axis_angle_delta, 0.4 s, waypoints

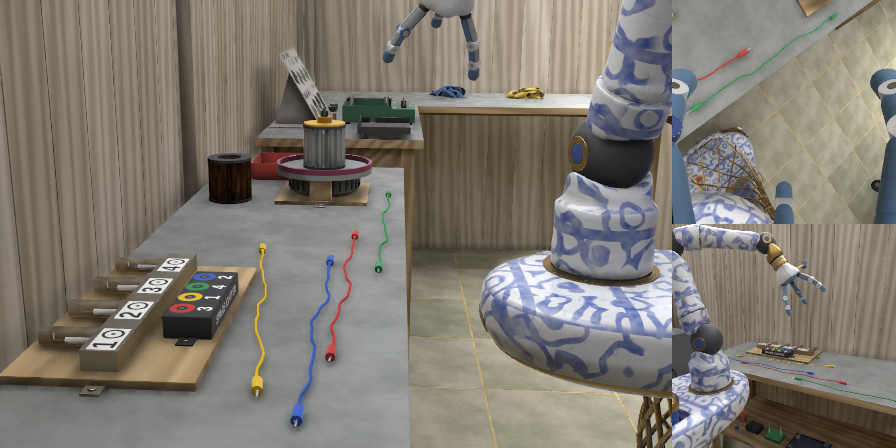R 297 -268 368, 17 -55 -82, -89 -44 11, 142, tips 0 -82 147, 71 41 147, -71 41 147. Base. Camera 353 1152 441, 7 -96 -26, -100 -8 0

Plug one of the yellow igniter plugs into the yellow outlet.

position: 17.3 11.8 -5.6; rotation: 0.57 -0.03 0.82 37.5; thumb: 0.0 0.0 0.0; index: 0.0 0.0 0.0
